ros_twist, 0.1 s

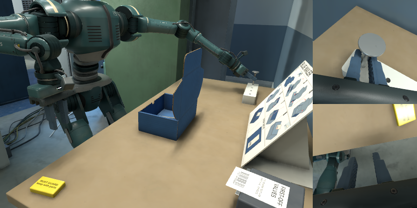R 359 -385 922, 1 1 -100, 21 -98 -1, 30. L 626 654 885, 72 45 -53, 52 -85 -1, 14. Base. Camera 903 -646 1210, -56 74 -39, 79 61 2

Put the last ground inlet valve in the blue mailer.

right_twist: {linear: {x: 0.000, y: 0.000, z: 0.000}, angular: {x: 0.00, y: 0.00, z: 0.00}}
right_gripper: {position: 0.030}
left_twist: {linear: {x: 0.000, y: 0.000, z: 0.000}, angular: {x: 0.00, y: 0.00, z: 0.00}}
left_gripper: {position: 0.000}
cmd_vel: {linear: {x: 0.000, y: 0.000}, angular: {z: 0.00}}
